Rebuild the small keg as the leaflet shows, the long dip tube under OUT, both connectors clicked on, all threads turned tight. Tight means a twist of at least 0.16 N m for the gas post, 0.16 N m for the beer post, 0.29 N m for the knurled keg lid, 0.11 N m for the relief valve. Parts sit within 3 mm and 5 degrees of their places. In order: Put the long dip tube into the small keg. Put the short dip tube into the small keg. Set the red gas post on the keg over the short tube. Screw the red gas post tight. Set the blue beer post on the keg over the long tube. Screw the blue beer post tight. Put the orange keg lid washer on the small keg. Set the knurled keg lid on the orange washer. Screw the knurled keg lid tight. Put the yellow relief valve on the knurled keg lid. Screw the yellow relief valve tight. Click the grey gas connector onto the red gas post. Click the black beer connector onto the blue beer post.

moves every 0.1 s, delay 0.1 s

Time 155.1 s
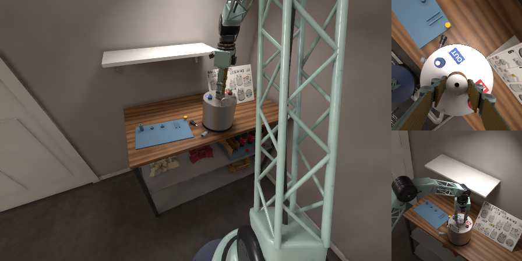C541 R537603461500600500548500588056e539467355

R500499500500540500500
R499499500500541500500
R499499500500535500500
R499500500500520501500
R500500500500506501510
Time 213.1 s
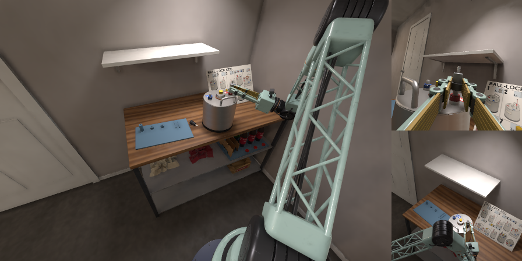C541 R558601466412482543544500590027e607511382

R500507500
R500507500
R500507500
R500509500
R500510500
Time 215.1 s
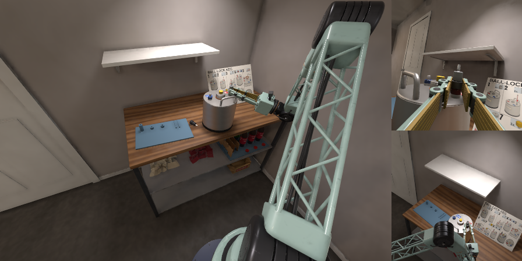C541 R558605466411483543544500590027e607514384

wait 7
R500500500500500500517
R500499500
R501498500500500501500
hold
hold
R500500499
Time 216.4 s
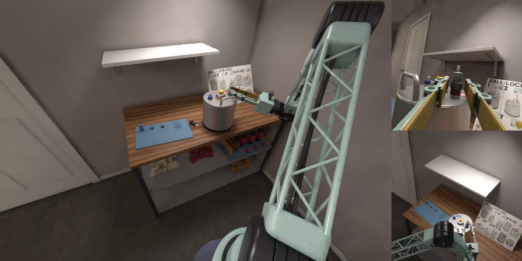C541 R558605466411482543544501590044e607514384

R502500498
R508499494501500500500
R514500488502498499503
R520501477504495497500
R523503466507492495500
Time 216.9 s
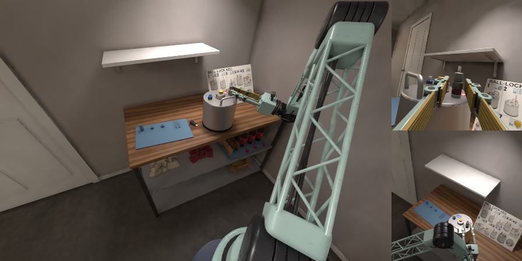C541 R561604463411482542543499590044e610514382

R523502456511487493500
R520501451514483491500
R512497449517480489500
R504491449518478488500
R493485453518477487500
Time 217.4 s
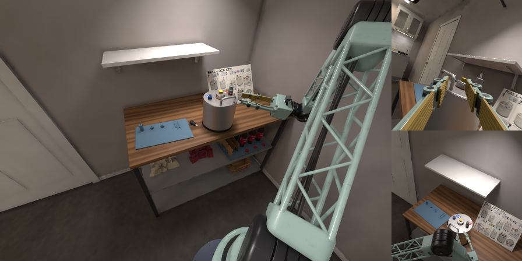C541 R571605440402489519521475594047e619512375

R485480457518477487500
R476478461518477487500
R471476466518476487500
R464476473518476487500
R459476480518477488500
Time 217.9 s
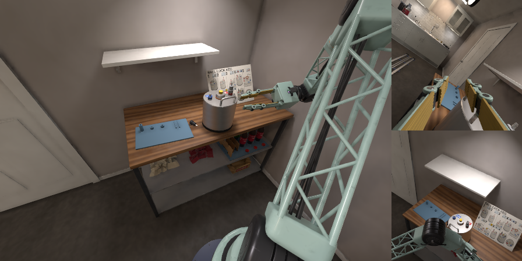C541 R563595418402512482479445581047e605494368

R454478485518477488500
R452481491518477487500
R450485497518478487500
R450490501518479488500
R450497507518479488500
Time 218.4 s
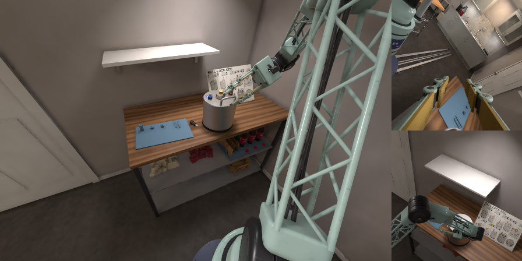C541 R539584411422544455438434543047e575475360

R452503512518480488500
R455512518519481488500
R458519521520481488500
R462526524520481488500
R467531525519481488500
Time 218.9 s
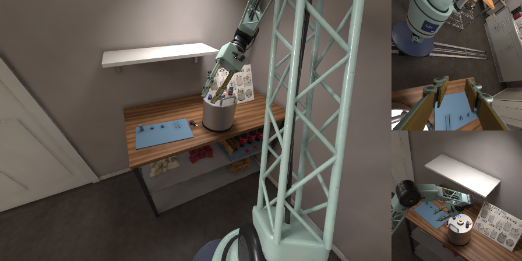C541 R514588418454574451417444493047e547468357

R473535527520481488500
R478539528521481488500
R483541528521481488500
R486544529521481488500
R489547529520482489500
